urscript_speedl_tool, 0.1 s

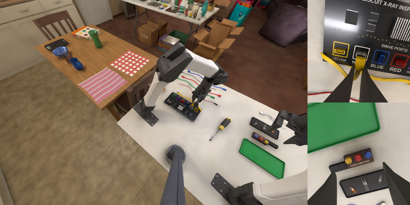R 602 513 119, -4 100 -1, -70 -2 71, 75. L 267 584 352, 2 100 1, -77 1 64, 13. Camera 1430, 0 85 52, 100 0 0

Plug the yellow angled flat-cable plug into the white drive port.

speedl(in_tool([0.000, 0.000, 0.000, 0.00, 0.00, 0.00]), a=5) # right
rq_move(0) # right
speedl(in_tool([-0.001, 0.003, 0.012, 0.00, 0.00, 0.00]), a=5) # left
rq_move(246) # left
